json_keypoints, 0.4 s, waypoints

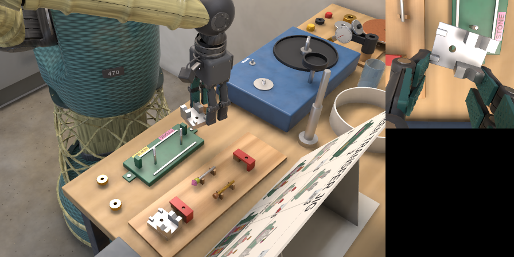R 500 165 116, 1 1 -100, -98 -20 -1, 55. Camera 1137 -105 697, -68 25 -68, 34 94 1
{"arm": {"points": [499.4, 164.0, 236.0, 537.0, 172.5, 116.3, 463.4, 157.3, 115.7]}}

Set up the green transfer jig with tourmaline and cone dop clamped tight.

{"arm": {"points": [474.5, 137.7, 226.5, 502.3, 152.9, 106.4, 445.4, 123.0, 106.6]}}
